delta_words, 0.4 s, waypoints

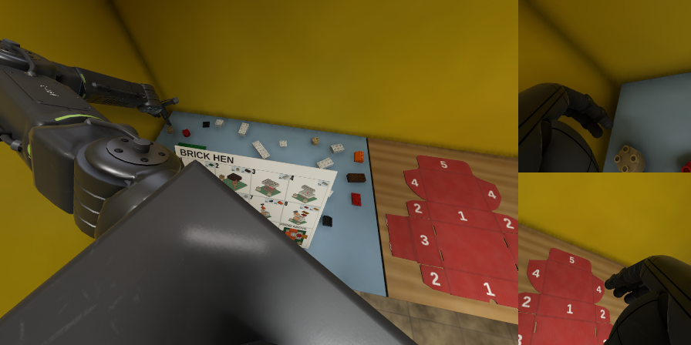R 518 223 32, 0 100 0, 65 0 76, 81, tips 13 -10 103, 18 89 104, 3 90 105, -11 90 102, -24 88 86. L -389 560 563, 2 100 0, 51 -1 -86, 48, tips 13 -9 104, 20 -69 106, 5 -70 105, -8 -34 55, -18 -33 50. Base. Head 40 61. Camera 1487, 0 88 48, 100 0 0

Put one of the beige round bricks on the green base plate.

R right 0 L left 25 down 26 away 9 ccw 12 tipleft 1 open 1t500500500i500500500m500500500r500500499l500500500 E500500
